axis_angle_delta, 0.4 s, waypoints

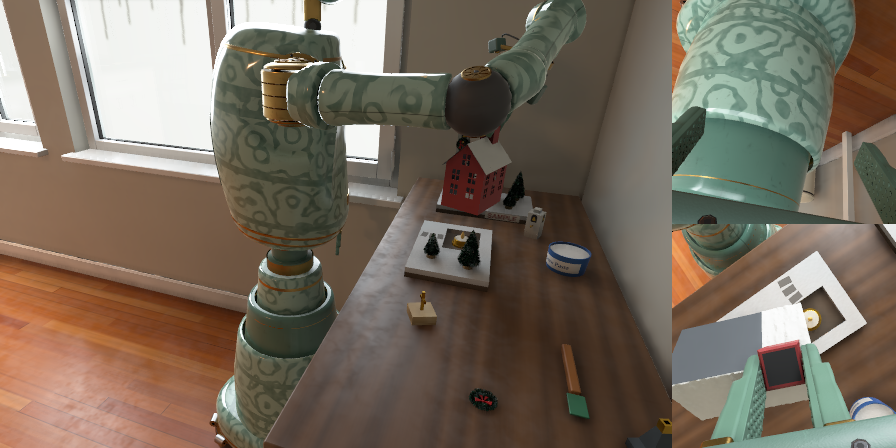R 444 -116 1143, -30 22 -93, 60 80 0, 26. L 45 292 626, -1 -58 -82, 100 0 -1, 110. Base. Camera 203 -1008 1323, -7 91 -41, 100 9 1

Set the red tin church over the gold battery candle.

right position: 1.8 8.8 -8.6; rotation: 0.02 0.00 1.00 21.8; gripper: 2.0
left position: 0.0 0.0 0.0
base: 0.0 0.0 0.0
